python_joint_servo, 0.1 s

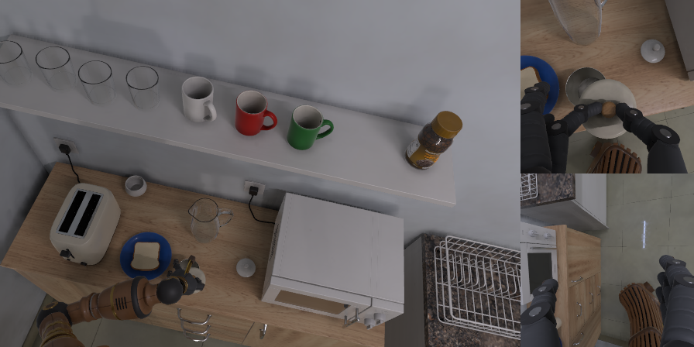R joints 27 99 135 -82 85 -2, 419 -371 513, 41 1 -91, -62 -73 -29, 126, tips 0 -75 145, 23 74 147, 0 74 147, -23 74 147. L joints -13 40 130 19 -90 141, 443 394 177, 41 23 -88, 48 -88 0, 15, tips 0 19 144, 23 -79 145, 0 -13 146, -23 -79 145. Torso joints 884. Camera 285 31 1574, 37 36 -86, 82 -56 12
right.servo_j([0.463, 1.721, 2.362, -1.425, 1.488, -0.037])
right.gripper.move(0.126)
right.move_thumb(0.000, -0.075, 0.145)
right.move_index(0.023, 0.074, 0.147)
right.move_middle(0.000, 0.074, 0.147)
right.move_ring(-0.023, 0.074, 0.147)
left.servo_j([-0.230, 0.697, 2.265, 0.323, -1.575, 2.459])
left.gripper.move(0.015)
left.move_thumb(0.000, 0.019, 0.144)
left.move_index(0.023, -0.079, 0.145)
left.move_middle(0.000, -0.013, 0.146)
left.move_ring(-0.023, -0.079, 0.145)
torso.move(0.884)

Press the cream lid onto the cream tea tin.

right.servo_j([0.455, 1.739, 2.362, -1.418, 1.470, -0.038])
left.servo_j([-0.256, 0.833, 2.228, 0.416, -1.487, 2.530])
left.gripper.move(0.000)
left.move_thumb(0.000, 0.004, 0.139)
left.move_index(0.023, -0.080, 0.145)
left.move_middle(0.000, 0.007, 0.136)
left.move_ring(-0.023, -0.080, 0.145)
